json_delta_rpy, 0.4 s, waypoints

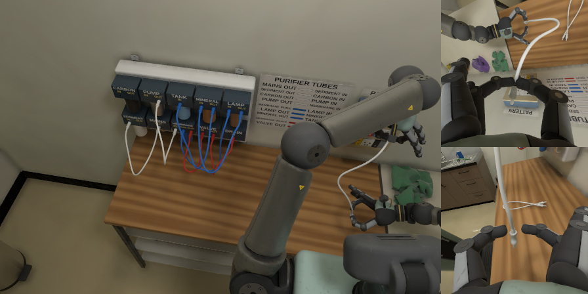R 431 -107 192, 2 91 -41, 99 -6 -8, 22, tips 0 -21 128, 23 99 132, 0 19 130, -23 102 130. L 511 -108 543, 2 -25 -97, 31 92 -23, 0, tips 0 11 129, 23 -81 144, 0 -7 131, -23 -82 143. Base. Camera -132 293 1329, 56 8 -83, 17 -98 2

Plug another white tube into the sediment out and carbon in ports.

{"right": {"position": {"x": 0.2, "y": -0.3, "z": 0.2}, "grip": 0.10, "thumb": {"thumb_x": 0.0, "thumb_y": 4.1, "thumb_z": 0.3}, "index": {"index_x": 0.0, "index_y": 4.0, "index_z": -3.0}, "middle": {"middle_x": 0.0, "middle_y": -4.5, "middle_z": 1.0}, "ring": {"ring_x": 0.0, "ring_y": 0.9, "ring_z": -1.0}}, "left": {"position": {"x": 0.5, "y": 0.1, "z": 0.0}, "thumb": {"thumb_x": 0.0, "thumb_y": -4.0, "thumb_z": -1.9}, "index": {"index_x": 0.0, "index_y": -7.7, "index_z": -3.9}, "middle": {"middle_x": 0.0, "middle_y": 6.9, "middle_z": -4.0}, "ring": {"ring_x": 0.0, "ring_y": -7.2, "ring_z": -3.7}}, "base": {"forward": 0.0, "left": 0.1, "turn_left": 0.0}}
